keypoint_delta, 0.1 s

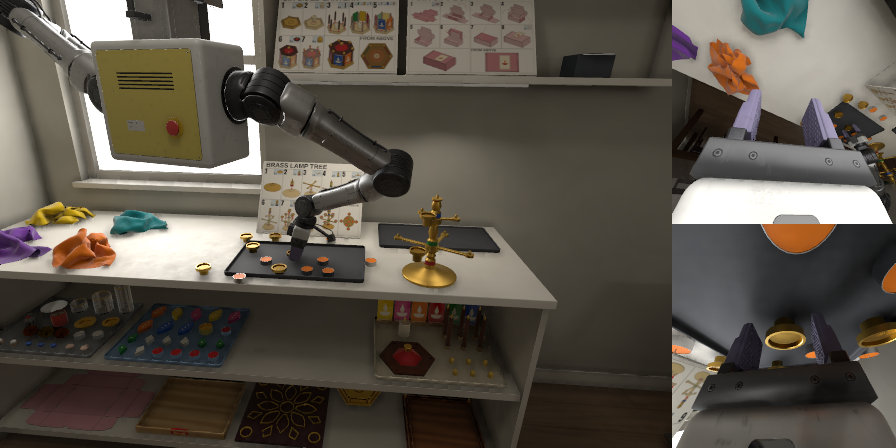R -126 540 1175, -26 96 2, -7 0 -100, 62. L -737 188 1406, 0 100 0, 95 0 31, 52. Base. Camera 570, 0 35 94, 100 -1 0

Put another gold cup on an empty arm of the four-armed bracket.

R499499500501501480504502520 B500500500
